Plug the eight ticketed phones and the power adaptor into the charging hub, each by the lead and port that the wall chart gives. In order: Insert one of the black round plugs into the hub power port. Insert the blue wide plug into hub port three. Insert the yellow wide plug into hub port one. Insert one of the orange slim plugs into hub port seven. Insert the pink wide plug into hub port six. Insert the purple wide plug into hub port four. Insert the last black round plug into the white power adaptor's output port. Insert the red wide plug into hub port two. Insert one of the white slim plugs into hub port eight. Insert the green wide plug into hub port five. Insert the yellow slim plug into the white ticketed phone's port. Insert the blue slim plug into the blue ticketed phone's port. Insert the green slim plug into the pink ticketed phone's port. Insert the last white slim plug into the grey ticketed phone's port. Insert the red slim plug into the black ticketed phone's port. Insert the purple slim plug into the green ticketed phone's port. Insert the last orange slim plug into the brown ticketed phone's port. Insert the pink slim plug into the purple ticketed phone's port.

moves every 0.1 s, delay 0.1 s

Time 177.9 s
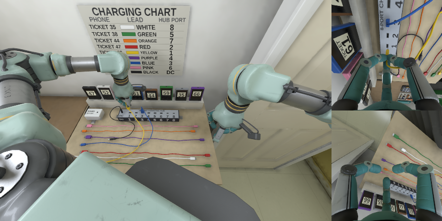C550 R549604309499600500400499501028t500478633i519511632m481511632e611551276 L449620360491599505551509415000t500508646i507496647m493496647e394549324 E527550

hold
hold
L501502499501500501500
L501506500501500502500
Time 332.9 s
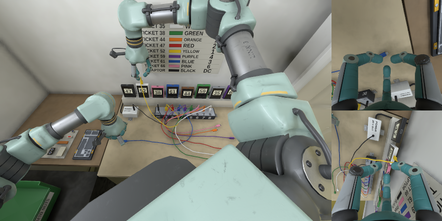C550 R470587375491599514521488597026t500479647i518511647m482511646e546522348 L445638321500600500401500490020t500518633i516491633m484491632e399581268 E467550

R513499463509468511500 L500511499
R513501463508468510500 L500513499
R513505463509469510500 L500515498
R513511463509469510500 L500515498
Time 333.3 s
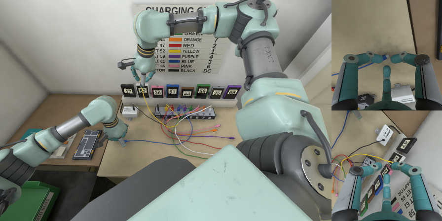C550 R474587362472594518486477596026t500479647i518511647m482511646e563529348 L445643321500600500401500490020t500518633i516491633m484491632e400584267 E467550

R513517463509469511500 L500511498500499500500
R513521463508468511500
R514524463508468511500
R514524463509468511500
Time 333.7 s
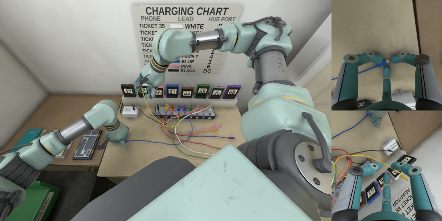C550 R478593350454587514455463581026t500479647i518511647m482511646e577540345 L445647321500600500401500489020t500518633i516491633m484491632e400586266 E467550

R513523464509469510500 Lt500501500
R511519470508474509500
R508515476506480507500
R504509485503488504500 L499499499
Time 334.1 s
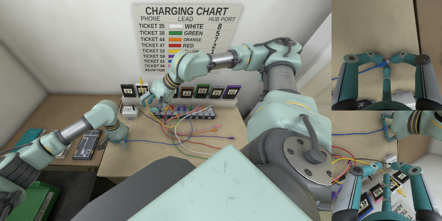C550 R482601339440580504436449557026t500479647i518511647m482511646e588549340 L445647321500600500401500489021t500518633i516491633m484491632e400586266 E467550

Li500499500
hold
hold
Lm500499500
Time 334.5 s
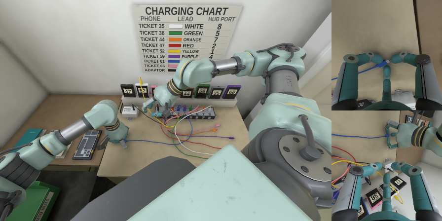C550 R483603336438579500433447551026t500479647i518511647m482511646e589550340 L445647321500600500401500489021t500519632i516491632m484491632e400586266 E467550

Lt500496500i496502500m504502500
Lt500495500
Li496503500
Lt500496500i496503500m504502500
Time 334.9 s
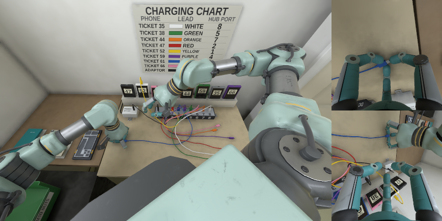C550 R483603336438579500433447552026t500479647i518511647m482511646e589550340 L445647321500600500401500489014t500514632i513492633m487493632e400586266 E467550

Lt500496500i501500500m499500500
Lt500496500i501499500m500499500
Lt500500499i497501498m503501498
L500500498t500499498i493503496m506503496
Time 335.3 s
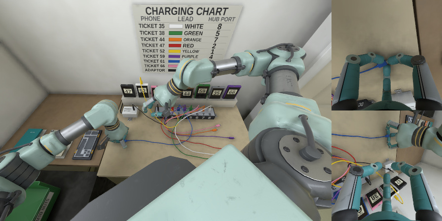C550 R483603336438579500433447552026t500479647i518511647m482511646e589550340 L445647321500600500401500489012t500511633i513492633m487492633e400586266 E467550

hold
Li494503497m505503497
hold
Lm506502497
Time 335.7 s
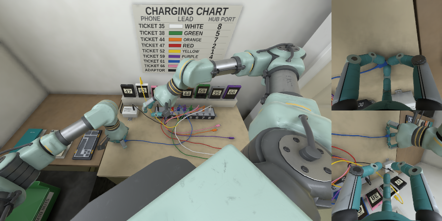C550 R483603336438579500433447552026t500479647i518511647m482511646e589550340 L445647321500600500401500489010t500511631i512494632m487494632e400586266 E467550

Li495502497
Li496501498
Rt500497500i503502500m497501500 Lm505501498
R496498498 L500496499
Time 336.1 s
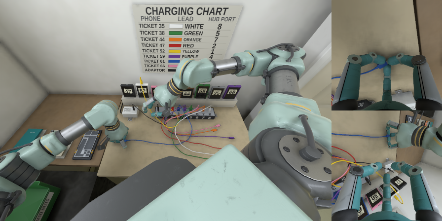C550 R483603336438579500433447552026t500479647i518511647m481511646e589550340 L445647321500600500401500489009t500511631i512495632m488494632e400587266 E467550

R492498499t500497500 L500491499
R487497499 L500484501500501498500
R484497499501500500500i501500500 L501478503500501495500
R482497499 L504474509501502488500
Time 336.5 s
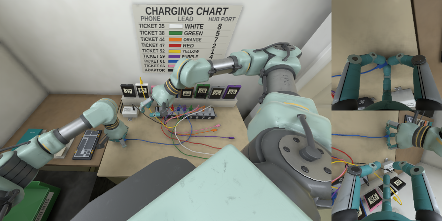C550 R479603336438579500433447551032t500476647i520512647m479512646e585550342 L445643322502600500401502490009t500511631i512495632m488494632e399584267 E467550

R482498499 L506473513501502481500
R482497498 L508474517501503476500
R482497498 L508477518501503474500
R482497499 L509478518502503473500
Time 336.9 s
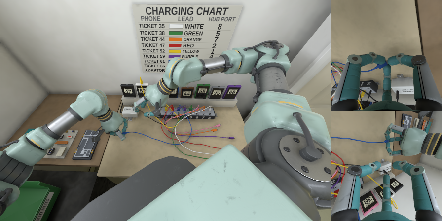C550 R473602336438579501433447551032t500476647i521512647m479512646e579550345 L448634327527596500404527493009t500511631i512495632m488494632e398584266 E467550

R482497499 L509479518502503473500m505501497
R482497499 L509479518502503474500
R482497498 L510479518501503474500
R482498499 L509480518501503474500
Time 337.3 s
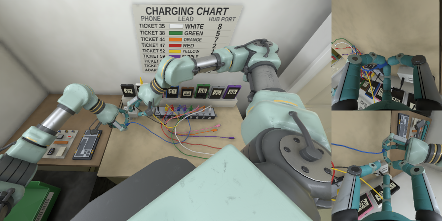C550 R467602337438579501433447551032t500476647i521512647m479512646e572550347 L452627334556583500417556497009t500511631i512495632m488494632e400586266 E467550

R483498498 L509481517501503474500
R485498498501500500500 L508483514502503478500
R488497498 L507486510502502483500
L504491505501501491500
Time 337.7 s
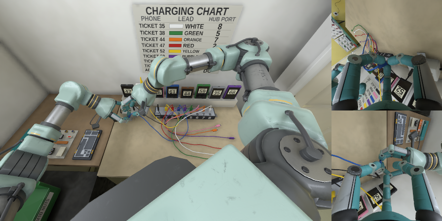C550 R462601336439579501432447551032t500476647i521512647m479512646e567550349 L456621340576564499436576501009t500511631i512495632m488494632e406587270 E467550

hold
hold
hold
hold
hold
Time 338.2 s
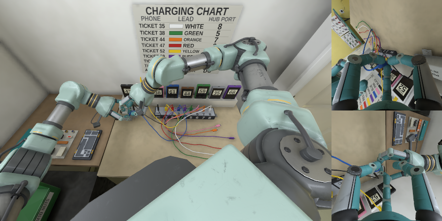C550 R461601337438579501433446551032t500476647i521512647m479512646e566549349 L457620341578562498438578501009t500511631i512495632m488494632e407587271 E467550

Li495500497
L499499498
hold
L499498497
hold
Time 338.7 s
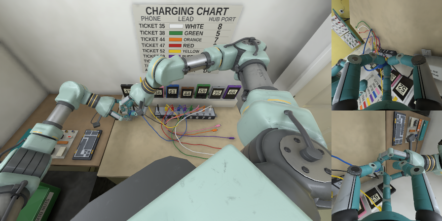C550 R461601337438579501433446551032t500476647i521512647m479512646e566549349 L456620341578562499438578501009t500511631i512494632m488494632e407587271 E467550

hold
L500499498
R499500499500500499500t500504500i497498500m503499500
R498504502500500495500t500504499i496497499m504498499
R498509505501501491500t500503500i497498500m502499500
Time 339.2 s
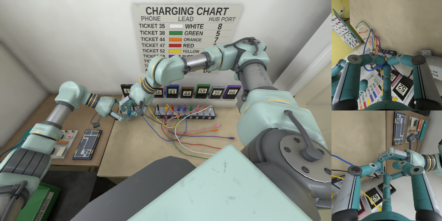C550 R461602337440580501432448551028t500478647i519511647m481511646e565549349 L456620341578562499438578501009t500511631i512494632m488494632e407587271 E467550

R497512506501501488500t500504499i495497498m504498499e475489505 Le503499503
R497514506501501487500t500507497i491495496m509495496
R497514505501501491500t500499500i501501500m500500501
R498515504t500497501 Lm506501497
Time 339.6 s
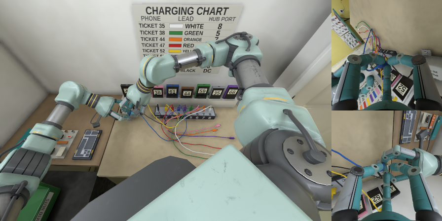C550 R460607340451587503426457551015t500484645i513507644m487508644e557546351 L456620341578562499438578501009t500511631i512494632m488494632e407587271 E467550

R498514502 Lt500500501
R497511500
R497506498
R498502498
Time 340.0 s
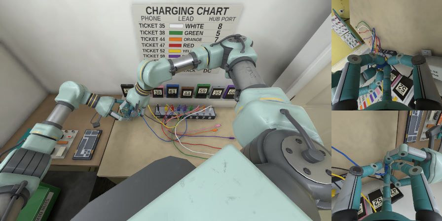C550 R459611340452588503425457551025t500479646i518510646m482510647e556548351 L456620341578562499438578501009t500511632i512494632m488494632e407587270 E467550

hold
Li495501498
hold
Rt500504500i497499500m504498500
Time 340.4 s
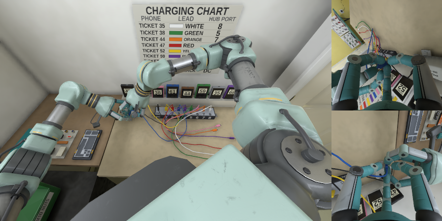C550 R459612341452588503426457551025t500479646i518510646m483510647e556549351 L456620341578562498438578501009t500511632i512494632m488495632e407587271 E467550

Ri497498500 Lt500500499i495501497
Rt500505500m504498500
Rt500505500i497498500m505497500
Rt500504500i497498500
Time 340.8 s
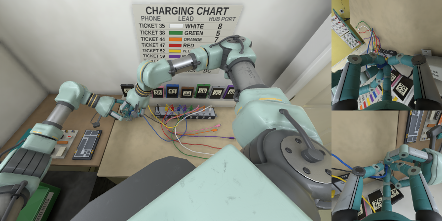C550 R459612341452588503426457551016t500485646i515509646m487508647e556549351 L456620341578562498438578501009t500511631i512494632m488495632e407587271 E467550

Rt500505500i497498500m505497500
Rt500505500i496498500m505497499
Rt500505500m505497499
Rt500501500i496498500m501500499
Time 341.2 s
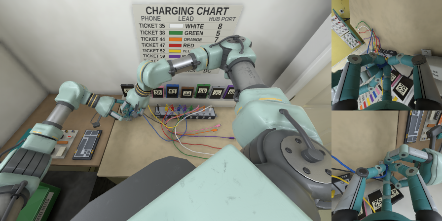C550 R459612341452588503426457551006t500490647i511507646m492505647e556549351 L456620341578562499438578501009t500512631i512495632m488495632e407587271 E467550

Rt500499500
Ri496498501m499500500
Ri496498500
Ri496497500 Lt500499501
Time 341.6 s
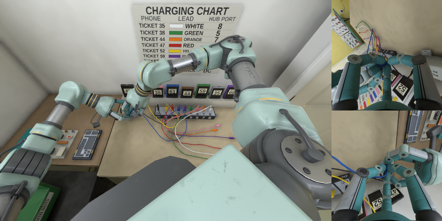C550 R459612341452588503426457551004t500489647i508505647m491505647e556549351 L456620341578562499438578501009t500512631i512495632m488495632e407587271 E467550

Rt500503499i497498498m503499499
Rt500507497i493496495m507496496
Rt500508497i492495495m508496496
Rt500508496i491495494m509495495
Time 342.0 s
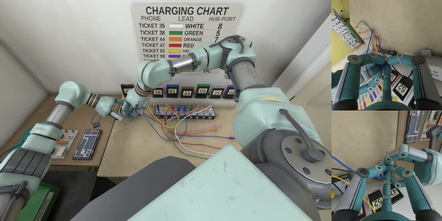C550 R459612341452588503426457551001t500491646i506504646m492505646e556549351 L456620341578562498438578501009t500511632i512494632m488494632e407587271 E467550

Ri490494494m509495495 Li495502497
Rt500508496i489493493m510494494
Rt500509496m511494494
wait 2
Li498501499m503500499
Li499500500m501500500
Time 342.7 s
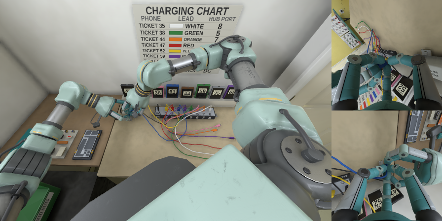C550 R459612341452588503426457551000t500492646i506504646m493505646e556549351 L456620341578562498438578501009t500511632i512494632m488495632e407587271 E467550

Lt500502500i501499500m499499500
Lt500503500i502498500m497498500
Lt500505500i503498500m496497500
Lt500506500i505496500m495496500
Lt500505500i504497500m497497500
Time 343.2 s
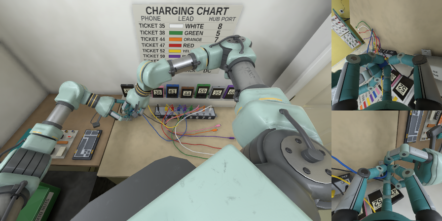C550 R459612341452588503426457551000t500492646i506504646m493505646e556549351 L456620341578562499438578501016t500515632i515493633m485493633e407587271 E467550

Lt500504500i502498500
hold
hold
L498497498
L495495498
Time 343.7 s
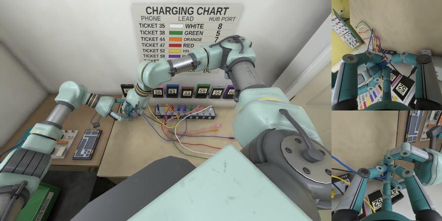C550 R459612341452588503426457551000t500492646i506504646m493505646e556549351 L456620341578562499438578501024t500520632i517490633m482490633e407587271 E467550

R502495499500502499500 L489493498
R505489502499505498500 L483494498
R512477506497512497500 L479496499
R521464511495520495500 L479498499
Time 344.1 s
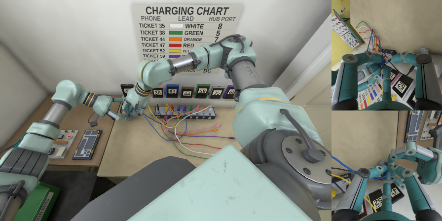C550 R460610341453588504427459554000t500492646i506504646m493505646e557546351 L452618341578562499438578501024t500520632i517490633m482490633e405585270 E467550

R528453514494526493500 L483497497500500501500
R532448515494529491500 L490496494500500503500
R532447516494530491500t500510494i487492491m512492492 L493493490501500508500
R532447517493531491500t500511494i485491490m514491491 L494490485501500514500
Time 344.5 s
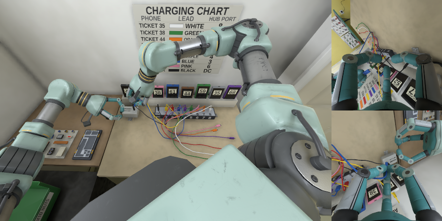C550 R470595347463592511444468577000t500492646i506504646m493505646e562531348 L447618340577564498436577501024t500520632i517490633m482490633e403583269 E467550

R532453520493531491500t500512493i484490489m516491490 L491487480501500519500
R534461525493531491500 L491485477500500521500
R535473530493531491500 L491486477500500521500
R537484536493532491500 L491486478500500521500
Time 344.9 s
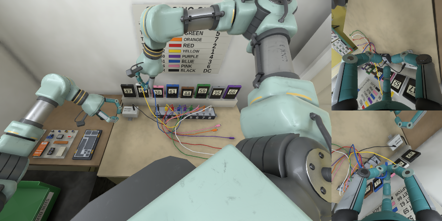C550 R482580355477596514474480594000t500492646i506504646m493504646e567519344 L444614334561579499421561501024t500520632i517490633m482490633e395579265 E467550

R537493539493532491500 L491486478501500521500
R538497541494532491500t500508496i488493493m511493494 L491486478500500522500
R537500540494532491500 L491486477500500522500
R536503539494532490500 L491486477500500522500
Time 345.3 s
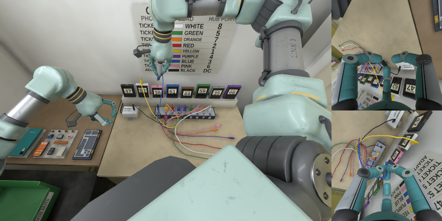C550 R496577369492599511511490599000t500492646i506504647m493504646e568516342 L440610327539592500408539501024t500520632i517490633m482490633e389569264 E467550

R532514534494529491500t500509495m511493493 L491486477500500521500
R525530526495525492500 L491486477500501521500
R517541516496520494500 L492488480500501519500
R509540508498514496500 L494490483500501516500
